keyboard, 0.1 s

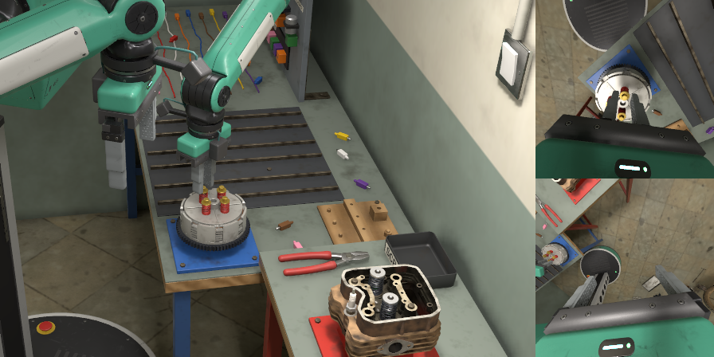R -141 636 979, 0 100 0, -20 0 -98, 110. L -73 1002 1449, -1 100 -1, 58 1 81, 23. Base. Camera 1138, 3 56 83, 100 -5 0

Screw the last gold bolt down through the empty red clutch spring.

L> q12
